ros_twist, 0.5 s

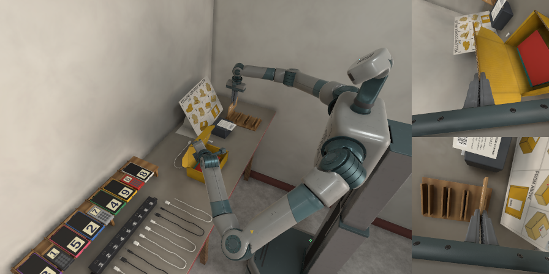R 701 -545 140, 5 -1 -100, 100 -3 5, 5. L 692 63 235, 61 -70 -37, -50 3 -87, 2. Base. Camera 253 928 1096, 31 -70 -64, -91 -42 2

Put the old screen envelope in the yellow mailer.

right_twist: {linear: {x: -0.066, y: 0.191, z: 0.058}, angular: {x: -0.01, y: -0.25, z: -0.05}}
right_gripper: {position: 0.000}
left_twist: {linear: {x: -0.001, y: -0.001, z: 0.000}, angular: {x: 0.00, y: 0.00, z: 0.00}}
left_gripper: {position: 0.000}
cmd_vel: {linear: {x: 0.000, y: 0.000}, angular: {z: 0.000}}
